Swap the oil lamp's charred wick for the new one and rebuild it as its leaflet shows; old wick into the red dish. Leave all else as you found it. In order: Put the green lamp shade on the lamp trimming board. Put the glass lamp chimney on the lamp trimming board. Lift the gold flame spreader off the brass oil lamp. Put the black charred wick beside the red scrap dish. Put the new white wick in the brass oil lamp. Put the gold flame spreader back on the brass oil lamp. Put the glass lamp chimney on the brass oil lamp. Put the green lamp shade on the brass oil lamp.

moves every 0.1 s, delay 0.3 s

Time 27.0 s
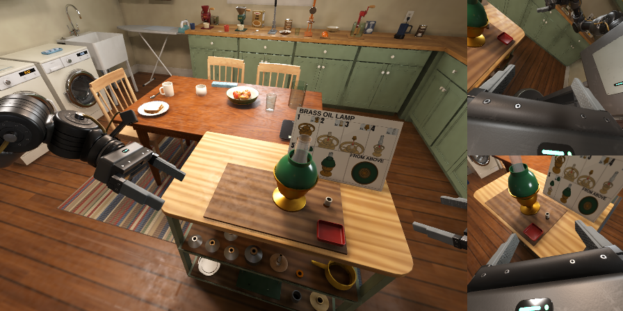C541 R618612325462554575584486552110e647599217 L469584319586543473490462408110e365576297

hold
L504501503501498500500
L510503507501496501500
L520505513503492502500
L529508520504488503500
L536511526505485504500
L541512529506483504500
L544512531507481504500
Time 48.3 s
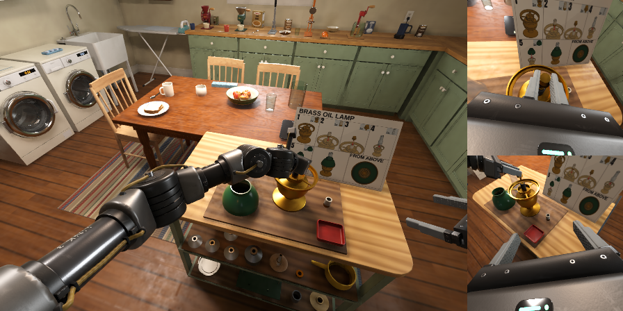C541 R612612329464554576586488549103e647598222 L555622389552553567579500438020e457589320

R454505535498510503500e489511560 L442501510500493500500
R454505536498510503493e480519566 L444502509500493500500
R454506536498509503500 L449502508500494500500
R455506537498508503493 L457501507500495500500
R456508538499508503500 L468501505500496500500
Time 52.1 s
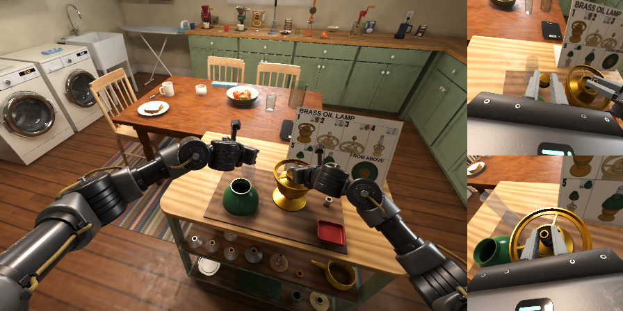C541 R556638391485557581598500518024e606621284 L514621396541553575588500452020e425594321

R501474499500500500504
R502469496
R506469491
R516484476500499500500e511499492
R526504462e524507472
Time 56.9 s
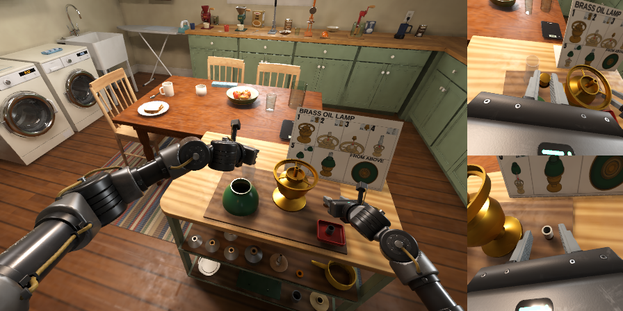C541 R592662375500557582600500499051e611634255 L514621396541553575588500452020e425594321

R500518513
R500514509500501499500
hold
R500502501
hold
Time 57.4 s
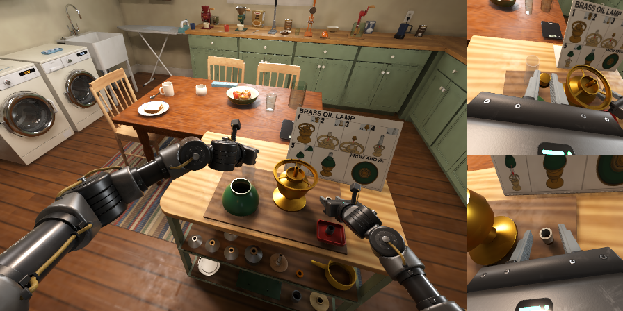C541 R593670380500557582600500499051e608634259 L514621396541553575588500452020e425594320

R500500500500500500471
hold
hold
hold
hold
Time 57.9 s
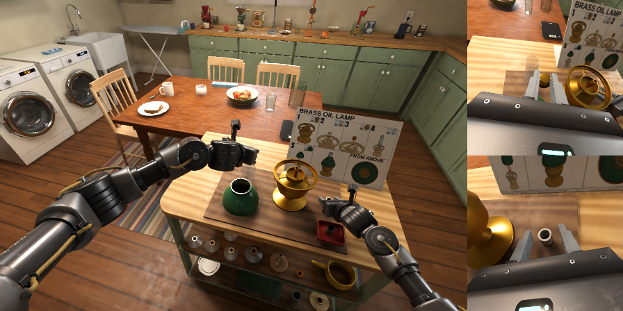C541 R593672382502557582600500498051e607634261 L514621396541553575588500452020e424594321

hold
hold
hold
R500493499500500500493
R500484500e502499500
R500473500e504497501
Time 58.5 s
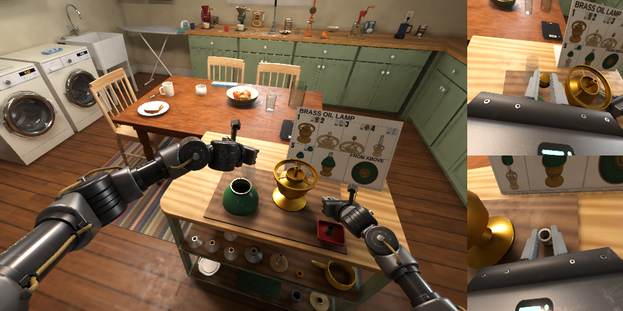C541 R593672382502557582600500498023e607634261 L514621396541553575588500452020e425594321

R498465500500499500504e506495503
R499455500e509492507
R498450501e509491511
R495447502500499500500e506489517
R490449503500497501500e501489522
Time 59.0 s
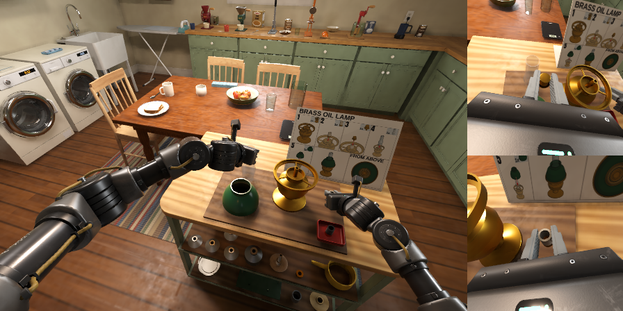C541 R592658382501557582600499499023e610632262 L514621396541553575588500452020e425594321

R481452505500496501500e494489528
R471456507499495500500e487489534
R461464510499494499500e480490536
R454472512500493500500e476491534
R450479512500493500500e474493531
